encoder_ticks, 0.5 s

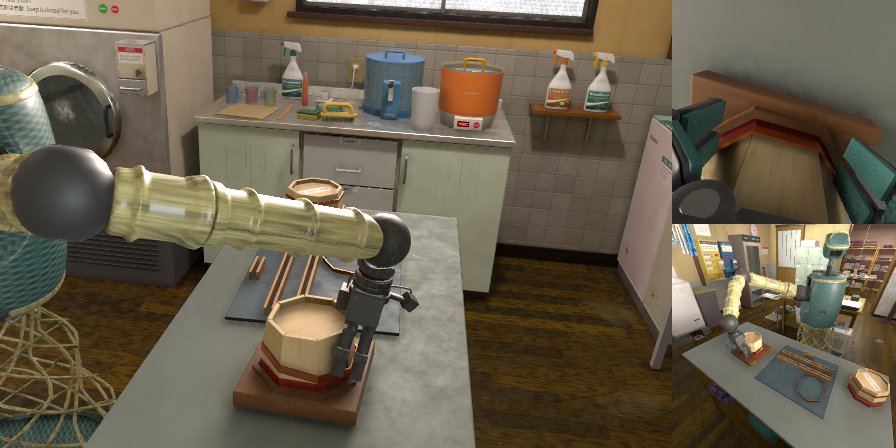R joints 128 59 35 91 -64 -78 43, 715 -525 64, -16 6 -99, -43 -90 1, 112. Torso joints 540. Camera 429 -1408 724, 25 88 -40, 97 -25 4
3508,2723,2451,3084,1317,1163,2539,112,540

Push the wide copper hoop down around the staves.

3518,2732,2445,3095,1312,1175,2546,112,538
